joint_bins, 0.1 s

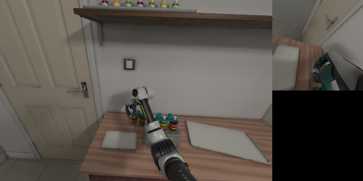R joints 53 22 76 37 -93 -26, 634 -345 138, -1 1 -100, 90 45 0, 10, tips 15 32 124, 23 55 126, 6 59 126, -10 41 59, -22 41 53. Torso joints 292. Base. Camera 112 -52 622, 76 -48 -45, -52 -86 4

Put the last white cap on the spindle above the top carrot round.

130 126 126 118 130 141 0 128 128 128 128 128 128 128 128 128 128 128 128 128 128 128 128 128 128 128
